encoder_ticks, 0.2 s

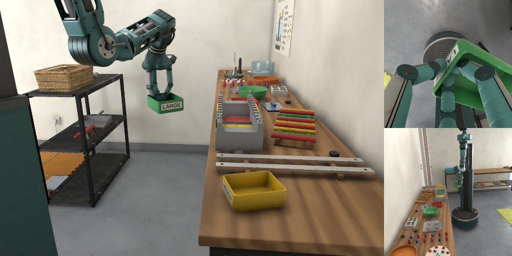R joints 0 8 100 31 -89 125, 451 50 128, -4 -6 -100, -50 -86 7, 0, tips 0 -10 153, 6 4 152, -7 4 152. Torso joints 811. Base. Camera -296 -576 355, 79 52 -33, 55 -84 -1
2042,2144,3187,2396,1038,3473,0,0,-10,153,6,4,152,-7,4,152,811,0,0,2048

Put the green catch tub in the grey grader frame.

2096,2161,3124,2451,961,3272,0,0,5,145,-9,-5,141,8,-5,142,811,0,0,2048
